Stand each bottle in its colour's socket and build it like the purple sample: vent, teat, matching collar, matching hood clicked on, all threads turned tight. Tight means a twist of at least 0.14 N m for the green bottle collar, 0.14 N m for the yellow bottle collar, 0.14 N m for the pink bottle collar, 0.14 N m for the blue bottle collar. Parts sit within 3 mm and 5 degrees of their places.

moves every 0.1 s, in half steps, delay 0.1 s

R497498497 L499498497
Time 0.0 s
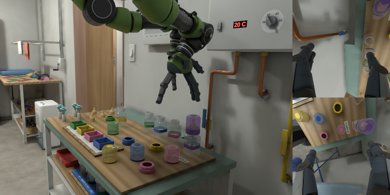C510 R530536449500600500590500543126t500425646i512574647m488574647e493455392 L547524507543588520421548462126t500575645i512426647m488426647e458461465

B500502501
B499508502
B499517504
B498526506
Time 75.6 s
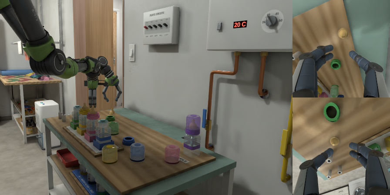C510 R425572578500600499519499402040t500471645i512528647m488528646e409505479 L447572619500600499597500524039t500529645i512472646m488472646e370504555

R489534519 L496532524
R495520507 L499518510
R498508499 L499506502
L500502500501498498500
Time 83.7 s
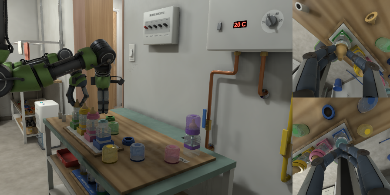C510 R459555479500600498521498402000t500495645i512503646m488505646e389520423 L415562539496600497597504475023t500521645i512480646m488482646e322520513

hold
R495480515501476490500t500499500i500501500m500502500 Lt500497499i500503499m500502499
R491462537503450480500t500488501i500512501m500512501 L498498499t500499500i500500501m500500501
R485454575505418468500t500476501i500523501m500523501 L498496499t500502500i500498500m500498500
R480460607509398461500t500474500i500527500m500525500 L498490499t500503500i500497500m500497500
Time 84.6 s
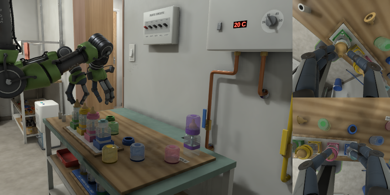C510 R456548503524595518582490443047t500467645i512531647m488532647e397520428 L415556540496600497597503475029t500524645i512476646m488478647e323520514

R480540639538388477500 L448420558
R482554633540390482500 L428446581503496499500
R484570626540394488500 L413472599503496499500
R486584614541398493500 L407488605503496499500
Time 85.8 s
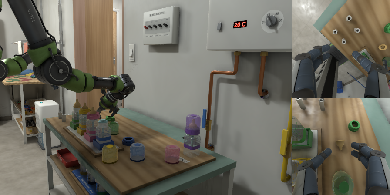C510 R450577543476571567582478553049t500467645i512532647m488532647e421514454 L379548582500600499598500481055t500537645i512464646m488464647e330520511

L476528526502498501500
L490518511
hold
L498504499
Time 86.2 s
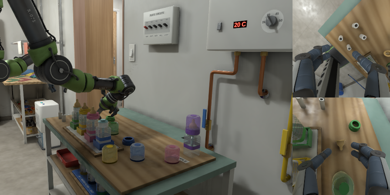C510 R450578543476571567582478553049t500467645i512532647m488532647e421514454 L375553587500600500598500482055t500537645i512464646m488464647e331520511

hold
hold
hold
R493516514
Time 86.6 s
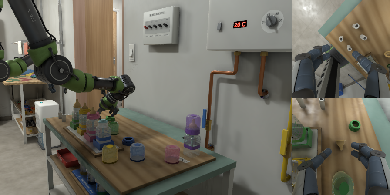C510 R450578543476571567582478553049t500467645i512532647m488532647e421514454 L375553587500600500598500482055t500537645i512464646m488464647e331520511

R487534531
R486550542502502501500
R486556542
R489550532
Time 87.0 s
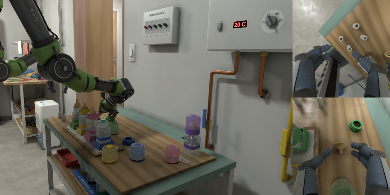C510 R448584549476570567582478552049t500467645i512532647m488532647e424511459 L375553587500600500598500482055t500537645i512464646m488464647e331520511

R490538522
R493524514
R495516507
hold
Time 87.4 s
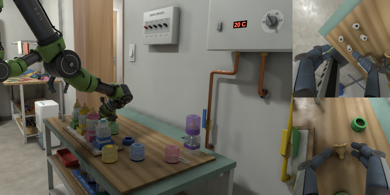C510 R447590553477570567583478552049t500467645i512532647m488532647e426509464 L375553587500600500598500482055t500537645i512464646m488464647e331520511

R498504499
hold
Rt500504500i500496500m500496500
Ri500495500m500495500
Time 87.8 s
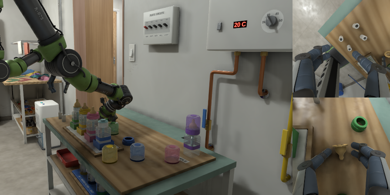C510 R447590553477570567583478552048t500467645i512532647m488532647e426508464 L375553587500600500598500482055t500537645i512464646m488464647e331520511

R498500499t500505500i500495500m500495500
Rt500505500i500495500m500495500
Ri500495500m500495500
Rt500504500i500495500m500495500
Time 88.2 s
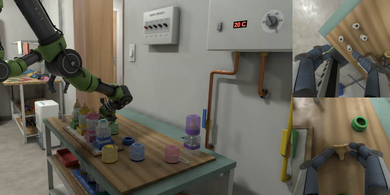C510 R447591553477570567583478552036t500473645i512526647m488526647e426508464 L375553587500600500598500482055t500537645i512464646m488464647e331520511

Rt500504500i500495500m500495500
Rt500504500i500499500m500495500
Rt500504500m500495500
Rt500499500i500501500m500495500
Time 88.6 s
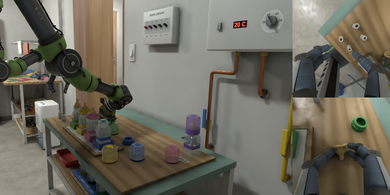C510 R447591553477570567583478552028t500477645i512523647m488520647e426508464 L375553587500600500598500482055t500537645i512464646m488464647e331520511

Rm500495500
Rm500495500
Rm500495500
Rm500495500
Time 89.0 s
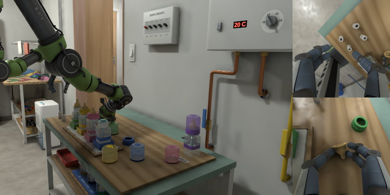C510 R447591553477570567583478552028t500475645i512524647m488515647e426508464 L375553587500600500598500482055t500537645i512464646m488464647e331520511

Rm500495500
Rm500494500
Rm500494500
Rm500494500
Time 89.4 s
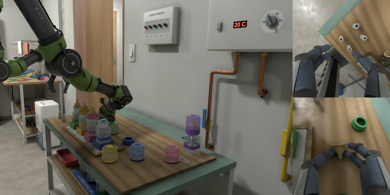C510 R447591553477570567583478552025t500475645i512524647m488509647e426508464 L375553587500600500598500482055t500537645i512464646m488464647e331520511

Rt500502500i500498500m500498499
Rt500505499i500495499m500497498
hold
Rt500502500i500497500m500498500
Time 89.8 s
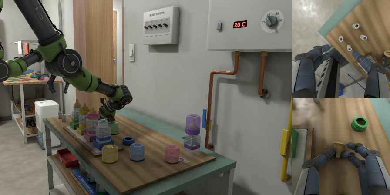C510 R447591553477570567583478552019t500478645i512522646m488505646e426508464 L375553587500600500598500482055t500537645i512464646m488464647e331520511

Ri500499500m500500501
Rt500504499i500497499m500498499
hold
Rt500505499i500496499m500496499
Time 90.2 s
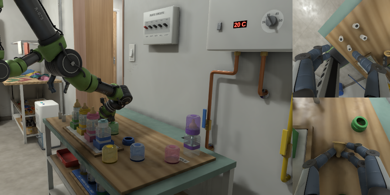C510 R447591553477570567583478552016t500479645i512520646m488505646e426508464 L375553587500600500598500482055t500537645i512464646m488464647e331520511

Rm500497499
Ri500497499
Rt500503499i500496499m500497499
hold
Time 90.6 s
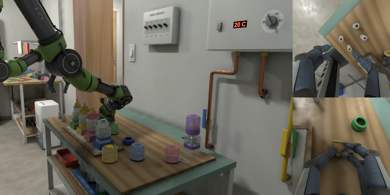C510 R447591553477570567583478552014t500480645i512519646m488504646e426508464 L375553587500600500598500482055t500537645i512464646m488464647e331520511

hold
R499486497
R499472497498502499500
R498462499489518494500m500497499
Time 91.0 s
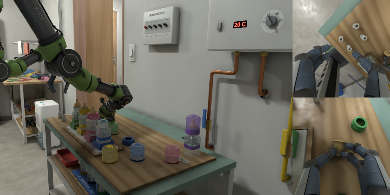C510 R447589553477570567583478552012t500481644i512517645m488504646e426509463 L375553587500600500598500482055t500537645i512464646m488464647e331520511

R496460499482538492500t500501500i500500501m500498499
R494466500474554491500
R494472500471562492500
R496478501468566493500
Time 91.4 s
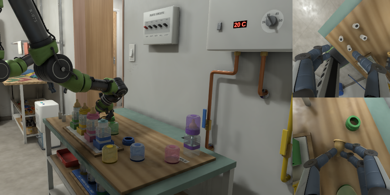C510 R447584553496579561592479533012t500481645i512517646m488503646e417514457 L375553587500600500598500482055t500537645i512464646m488464647e331520511

R497484501468566495500
R497488501467566497500
R497490501468566502500
R497490503467566503500
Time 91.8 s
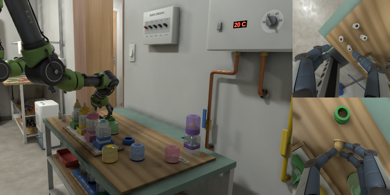C510 R447582553517589542598480502012t500481645i512517646m488503646e413515456 L375553587500600500598500482055t500537645i512464646m488464647e331520511

R499490504468564506500
R499492504467564510500
R499494502468564512500
R501494503469564515500
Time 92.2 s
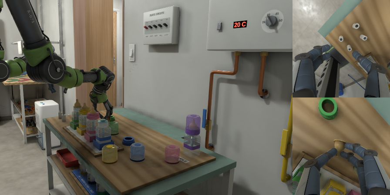C510 R447581553524595518594482471012t500481645i512517646m488503646e413513461 L375553587500600500598500482055t500537645i512464646m488464647e331520511

R501494503469564517500
R501494503472564520500
R504494501474564521500
R504496499475564523500
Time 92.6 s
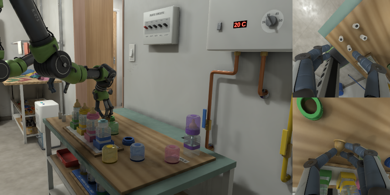C510 R448581554516598494580483442012t500481645i512517646m488503646e417509469 L375553587500600500598500482055t500537645i512464646m488464647e331520511

R506498500477564524500
R506498500478564526500
R504500499481564530500
R504500499485564531500
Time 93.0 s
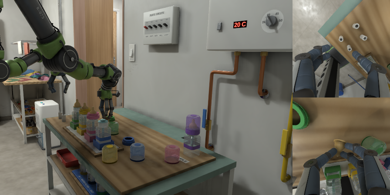C510 R448581554497598479557484419012t500481645i512517646m488503646e422503476 L375553587500600500598500482055t500537645i512464646m488464647e331520511

R505500498487564531500
R505500498489562532500
R508502496493562533500t500502500i500499500m500497500
R508504496495562534500m500498500
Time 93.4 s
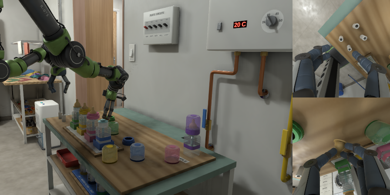C510 R448581554472593478529486405012t500481645i512517646m488503646e427500478 L375553587500600500598500482055t500537645i512464646m488464647e331520511

R506506496496562535500i500499499m500497499
R506506496501562534500
R504506495503562533500t500503499i500498499m500496498
R505510493505562534500i500499500m500497499
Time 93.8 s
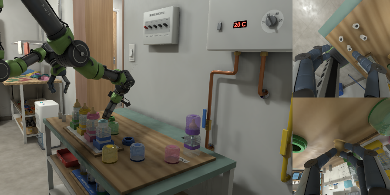C510 R449582554449585491497487401011t500481645i512516646m488503646e431501475 L375553587500600500598500482055t500537645i512464646m488464647e331520511

R503514492508562532500
R505518493509554529500
R503522492509544524500t500502500
R499524496507528515500
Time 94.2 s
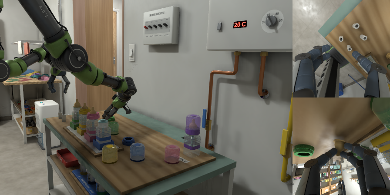C510 R449585553436576512469488406011t500482645i512516646m488503646e430504469 L375553587500600500598500482055t500537645i512464646m488464647e331520511

R499528496504516508500
R499522497
R501518498t500503499i500499500m500495498
Rt500503499i500498500
